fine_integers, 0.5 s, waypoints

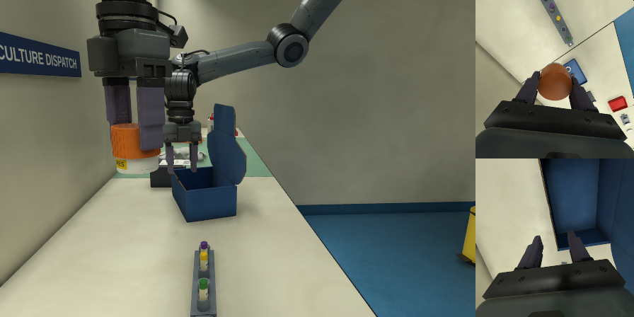R 449 -26 132, 0 0 -100, -70 -72 0, 50. L 270 330 280, 0 0 -100, -97 26 0, 58. Base. Camera -14 636 346, 41 -89 -23, -91 -42 2
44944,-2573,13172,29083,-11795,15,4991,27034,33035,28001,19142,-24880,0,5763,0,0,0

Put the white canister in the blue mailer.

45004,-2660,7392,29087,-11810,7,3591,27040,33039,28028,19142,-24880,0,4789,-12,7,1
